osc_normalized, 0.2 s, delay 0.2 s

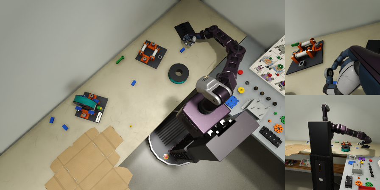R 468 -367 75, -12 86 -50, 98 4 -17, 9, tips 14 23 91, 15 52 90, 6 38 53, -9 36 48, -18 35 43. Base. Camera 57 333 1305, 24 -17 -96, -62 -79 -1

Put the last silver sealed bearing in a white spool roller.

[0.000, 0.000, 0.000, 0.000, 0.000, 0.000, 1.00, 0.000, 0.000, 0.000, 0.000, 0.000, 0.000, 0.000, 0.000, 0.000, 0.000, 0.000, 0.000, 0.000, 0.000, 0.000, 0.188, -0.068, 0.175]
